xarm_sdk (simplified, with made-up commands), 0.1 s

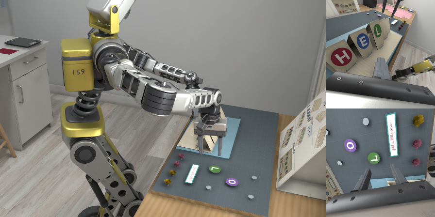R 364 -368 82, 5 -9 -99, -87 49 -9, 56. L 429 -31 51, -16 -87 -47, -98 18 0, 0. Base. Camera -120 -1441 817, 24 86 -44, 97 -26 3
right.set_servo_cartesian([364.5, -368.3, 82.4, -174.7, -3.2, -119.6])
right.set_gripper_position(431)
left.set_servo_cartesian([428.9, -31.1, 50.9, 179.7, -61.9, -100.1])
left.set_gripper_position(0)
base.move(0.0, 0.0, 0.0)

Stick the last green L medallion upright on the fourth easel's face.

right.set_servo_cartesian([374.7, -397.4, 62.0, -179.3, -0.3, -118.1])
left.set_servo_cartesian([429.1, -31.1, 50.3, 179.7, -61.9, -100.1])
base.move(-0.1, 0.1, 0.0)
